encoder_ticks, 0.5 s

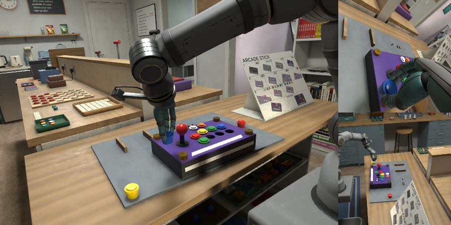R joints -50 15 4 98 -38 79 114, 380 257 137, 0 0 -100, 66 -75 0, 28, tips 13 18 104, 20 59 105, 6 59 105. Torso joints 447. Base. Camera -61 498 358, 82 -47 -31, -51 -86 -6
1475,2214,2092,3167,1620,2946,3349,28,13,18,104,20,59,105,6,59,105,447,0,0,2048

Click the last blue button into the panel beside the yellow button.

1605,2173,1970,3170,1709,3080,3468,14,14,29,102,20,54,105,6,53,104,447,0,0,2048
